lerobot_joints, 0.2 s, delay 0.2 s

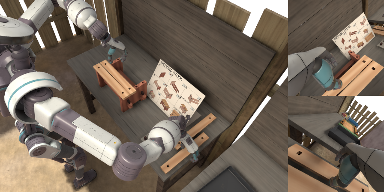R joints 86 72 -100 88 48 -78 121, 604 -682 38, 0 0 -100, 0 -100 0, 68, tips 21 14 153, 30 102 155, 6 102 155. L joints 117 36 -98 125 71 -77 80, 558 -12 343, -18 2 -98, -96 21 18, 55, tips 21 -20 153, 30 -96 155, 6 -95 154. Torso joints 530. Base. Camera 52 -949 1323, 37 48 -79, 79 -62 0
{"right_j1.pos": 85.5, "right_j2.pos": 71.8, "right_j3.pos": -99.8, "right_j4.pos": 88.3, "right_j5.pos": 48.3, "right_j6.pos": -77.5, "right_j7.pos": 121.4, "right_grip.pos": 57, "right_thumb_x.pos": 21.1, "right_thumb_y.pos": 13.9, "right_thumb_z.pos": 153.5, "right_index_x.pos": 29.6, "right_index_y.pos": 102.1, "right_index_z.pos": 154.6, "right_middle_x.pos": 5.9, "right_middle_y.pos": 102.1, "right_middle_z.pos": 154.5, "left_j1.pos": 117.5, "left_j2.pos": 36.3, "left_j3.pos": -98.1, "left_j4.pos": 124.7, "left_j5.pos": 71.4, "left_j6.pos": -76.9, "left_j7.pos": 80.1, "left_grip.pos": 46, "left_thumb_x.pos": 21.1, "left_thumb_y.pos": -20.1, "left_thumb_z.pos": 153.3, "left_index_x.pos": 30.3, "left_index_y.pos": -95.7, "left_index_z.pos": 154.6, "left_middle_x.pos": 6.0, "left_middle_y.pos": -95.4, "left_middle_z.pos": 154.2, "t1.pos": 530.5, "forward.pos": 0.0, "left.pos": 0.0, "turn_left.pos": 0.0}

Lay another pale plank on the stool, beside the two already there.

{"right_j1.pos": 84.9, "right_j2.pos": 71.8, "right_j3.pos": -99.6, "right_j4.pos": 86.7, "right_j5.pos": 48.2, "right_j6.pos": -76.1, "right_j7.pos": 120.6, "right_grip.pos": 57, "right_thumb_x.pos": 21.2, "right_thumb_y.pos": 13.8, "right_thumb_z.pos": 153.4, "right_index_x.pos": 29.8, "right_index_y.pos": 101.7, "right_index_z.pos": 154.9, "right_middle_x.pos": 5.9, "right_middle_y.pos": 102.3, "right_middle_z.pos": 154.5, "left_j1.pos": 117.5, "left_j2.pos": 36.2, "left_j3.pos": -98.1, "left_j4.pos": 124.5, "left_j5.pos": 71.4, "left_j6.pos": -76.9, "left_j7.pos": 80.1, "left_grip.pos": 46, "left_thumb_x.pos": 20.9, "left_thumb_y.pos": -20.2, "left_thumb_z.pos": 153.3, "left_index_x.pos": 30.2, "left_index_y.pos": -96.3, "left_index_z.pos": 154.5, "left_middle_x.pos": 6.0, "left_middle_y.pos": -95.2, "left_middle_z.pos": 154.2, "t1.pos": 530.4, "forward.pos": -0.1, "left.pos": 0.0, "turn_left.pos": 0.0}
